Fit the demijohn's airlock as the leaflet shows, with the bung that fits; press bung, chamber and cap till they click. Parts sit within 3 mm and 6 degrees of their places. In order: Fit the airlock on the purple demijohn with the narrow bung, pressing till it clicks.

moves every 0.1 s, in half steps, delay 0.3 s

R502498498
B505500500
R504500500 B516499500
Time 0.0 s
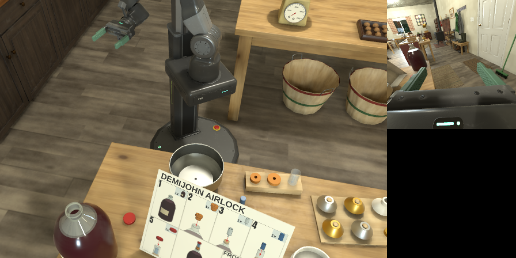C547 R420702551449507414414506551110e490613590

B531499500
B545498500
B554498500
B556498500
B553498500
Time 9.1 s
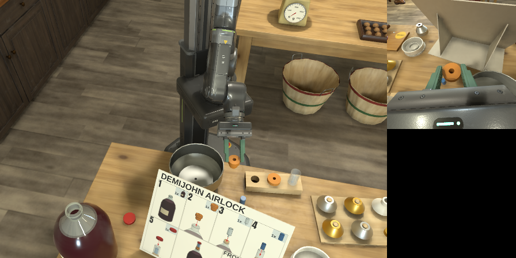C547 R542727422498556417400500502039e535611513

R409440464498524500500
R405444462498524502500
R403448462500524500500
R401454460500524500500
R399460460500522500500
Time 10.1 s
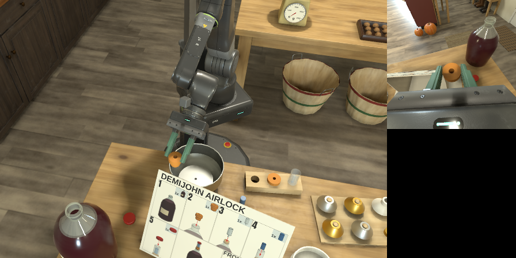C547 R493699401463556426410500544039e529610518

R401498454500520500500
R401500454500520500500
R403502454500520500500
R409504456498518502500
R419506462498516502500
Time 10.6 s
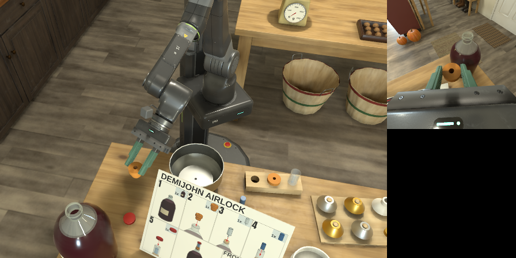C547 R466696389450557435420500561039e519616504

R435504471500514502500
R456502481500510502500
R480500490
hold
hold
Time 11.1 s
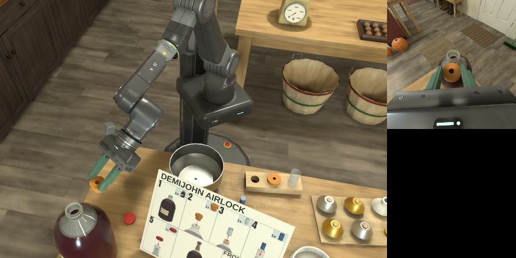C547 R442698378440557444431500573039e508626491

hold
hold
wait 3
R486498484
R467500467500500498500
R455502457
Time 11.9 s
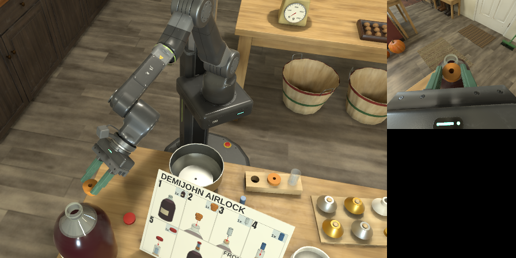C547 R440698376439557445433500574039e507627489

R455504459
R467510471
R482518484
R494520494
R500520500
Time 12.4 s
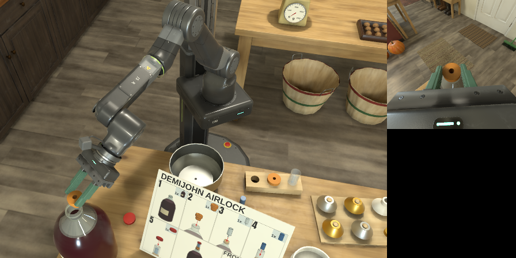C547 R430699367440558445433500574039e501635482

R502512502
hold
R502498504
hold
hold
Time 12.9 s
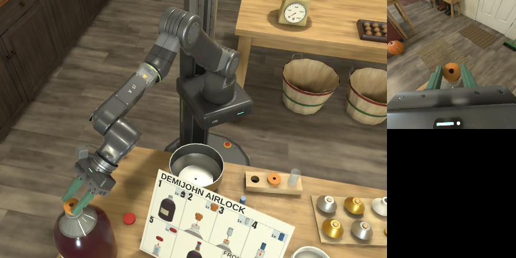C547 R428704365439557445433500574039e498639479

R502500502
R502504502
R502506502
R502506504
R500508502
R500510500
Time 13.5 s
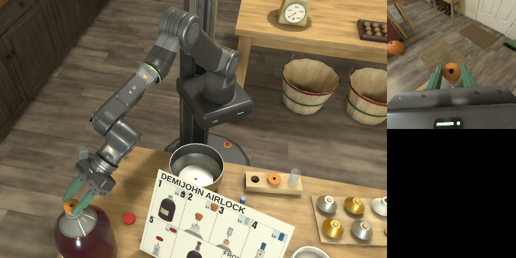C547 R428705365439557445433500574039e498639479

R500510500
R498514500
R498518500
R498520500502500498500
hold
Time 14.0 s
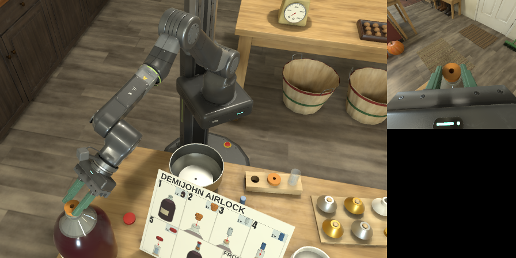C547 R428706365439557444433500574039e498639478

hold
R498522498
R498524498
R498526498
R496528498
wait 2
R498518500
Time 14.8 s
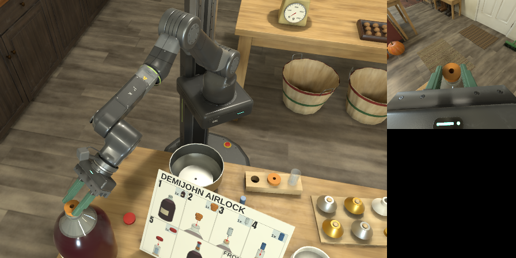C547 R428706365439556444432501574039e498640478

R500510502
R502502502
R502496504
hold
hold
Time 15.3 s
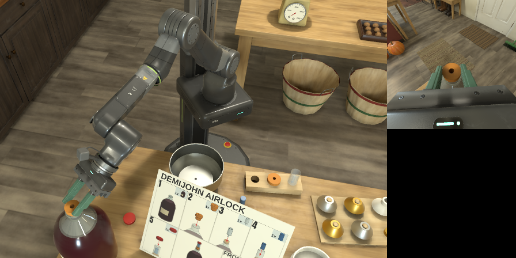C547 R428706365440557444432500574039e498639478

R502494504500502500525
hold
hold
hold
hold
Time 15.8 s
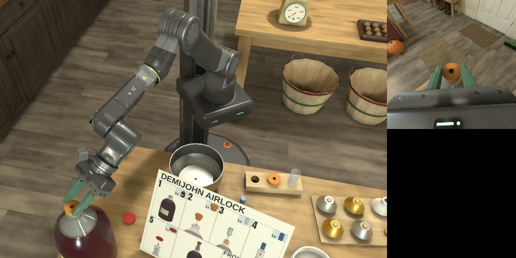C547 R428706365440558445433500574039e498639478

hold
hold
hold
hold
R512484514
R529468525500500500497
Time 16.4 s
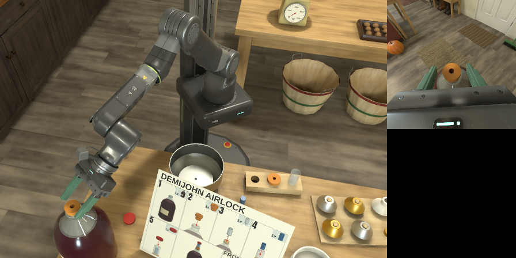C547 R428706365440558445433500574064e498639478

R549456539500500502500
R565458547
R583468550500500502500
R595480550
R601492550
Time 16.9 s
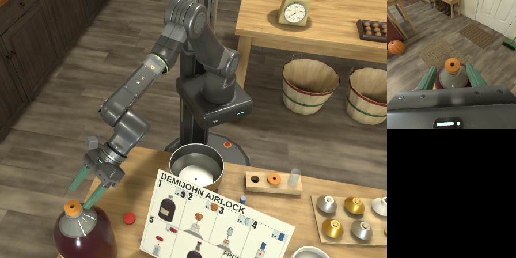C547 R436699371439557445433500574064e503633483

R603502550502498500500
R605508548
R605512546502498500500
R605516546502496498500
R605518546502496498500
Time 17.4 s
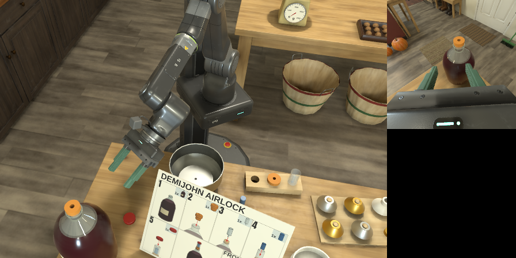C547 R461697384439557444432499573061e518620496

R605520544502496498500
R605524544502494498500
R603528542502494498500
R603530542502494498500
R603532542502494498500
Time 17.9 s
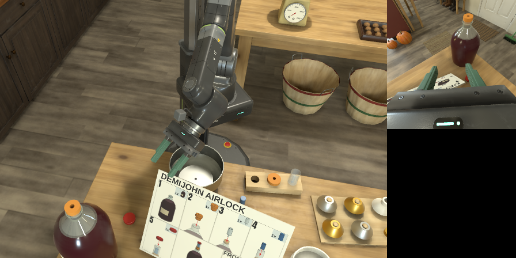C547 R489701396442558443429499571061e530614505

R601534542502494498500
R601536540502494498500
R601538540502494498500
R601538540502492498500
R601540540502492498500
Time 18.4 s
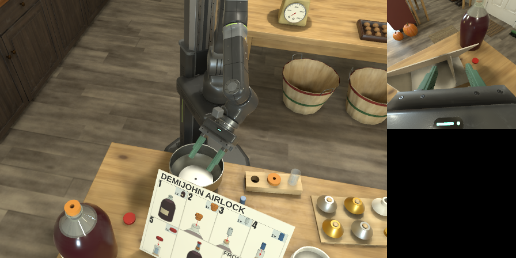C547 R517710407446559440425499567061e540612511

R599540538502492498500
R599542538502492500500
R599542540502492500500
R597544540502492498500
R597542538500492498500
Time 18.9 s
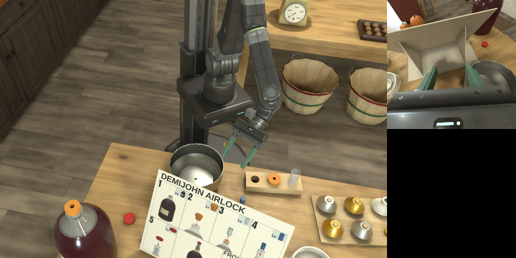C547 R541720416450560438421499562061e549612510

R597544538500492500500
R597546540500492500500
R595548540500492500500
R593548540500490498500
R593548538498490498500
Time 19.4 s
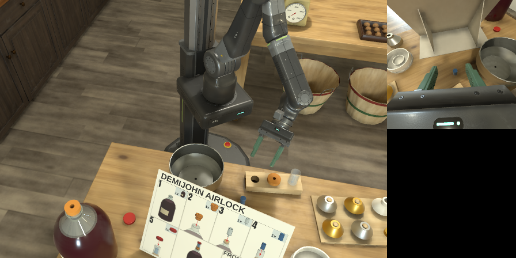C547 R570733427455561434417499555061e563616505

R593548538498490500500
R593548538498490500500
R589548536498488500500
R579546530498488500500
R558536521496490500500
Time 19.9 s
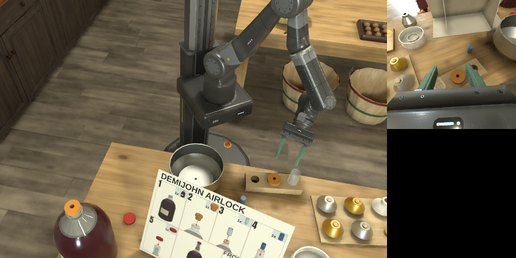C547 R596746438461560430412499548061e583624502

R536526511496490500500
R516514504
R504504502
hold
hold
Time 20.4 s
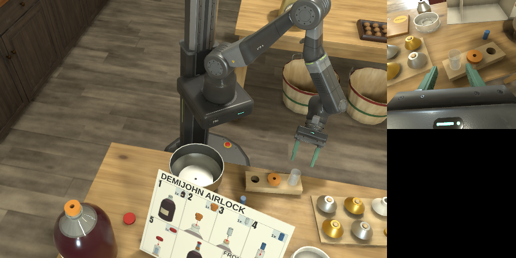C547 R613756443468558425408500539061e600634503

hold
hold
R496498500
R492498500
hold
R496498500
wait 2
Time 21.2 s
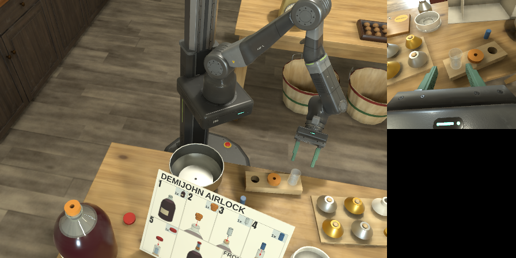C547 R612756443468558425408500539061e600634503

R486510488
R475522475
R471530467
R473530465
R477526470
R484522478
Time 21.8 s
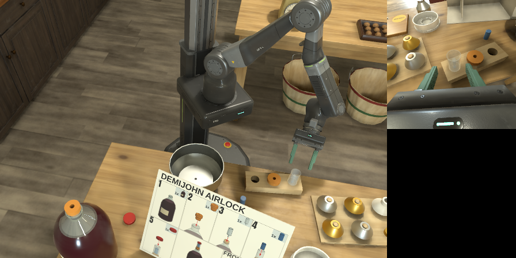C547 R610759440468558425408500539061e600636500

R490518484
R492514488
R496506494
hold
hold
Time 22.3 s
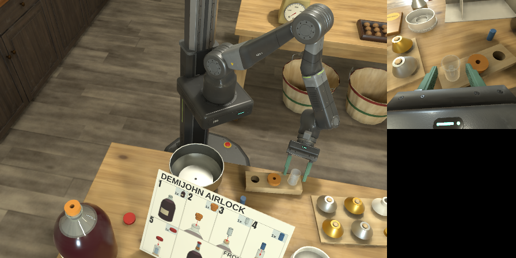C547 R605766433468558425408500539061e601641493

hold
R498500500
hold
R498500500
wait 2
R498500502498500500460
R498500502498500500460
R498498500500500500460
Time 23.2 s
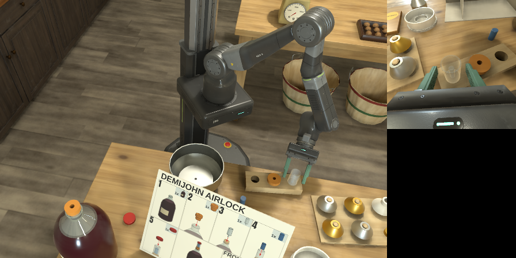C547 R605767432468558425408500539061e601642492

R498498500500500500460
R498498500500500500462
hold
hold
hold
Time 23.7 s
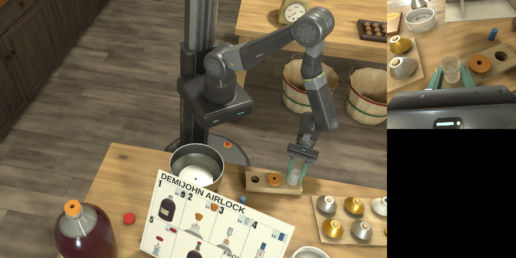C547 R605767432468557424408500539035e602643491

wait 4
R498498502
hold
hold
R500498502
hold
R498494502
R498476500
R496456500
R488438498500504500500
R478426494502508500500
R458418487502512498500
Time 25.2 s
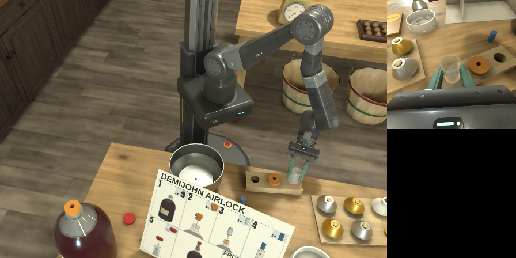C547 R605764432468557425408500539035e601641492

R440416479502514498500
R425420474502514500500
R419426472500514500500
R413432470500514500500
R411434468500514502500
